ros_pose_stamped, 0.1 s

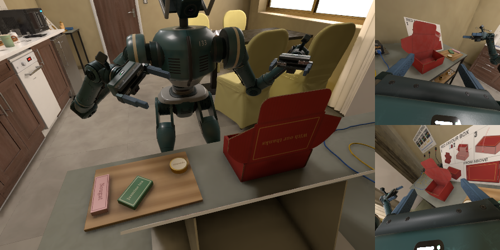R 439 -150 1031, 57 81 -15, 73 -58 -36, 110. L 301 352 992, 70 -71 -7, -72 -70 0, 110. Base. Camera 939 -137 1241, -82 12 -56, 17 98 -4
right_pose: {position: {x: 0.4391, y: -0.1504, z: 1.0314}, orientation: {x: -0.726, y: -0.217, z: -0.515, w: 0.401}}
right_gripper: {position: 0.1100}
left_pose: {position: {x: 0.3008, y: 0.3515, z: 0.9917}, orientation: {x: 0.673, y: -0.285, z: 0.629, w: 0.263}}
left_gripper: {position: 0.1100}
base: {forward: 0.0000, left: 0.0000, turn_left: 0.000}

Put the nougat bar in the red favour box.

right_pose: {position: {x: 0.4387, y: -0.1510, z: 1.0314}, orientation: {x: -0.726, y: -0.216, z: -0.515, w: 0.402}}
left_pose: {position: {x: 0.3005, y: 0.3510, z: 0.9921}, orientation: {x: 0.673, y: -0.286, z: 0.629, w: 0.263}}
base: {forward: 0.0065, left: 0.0104, turn_left: 0.004}
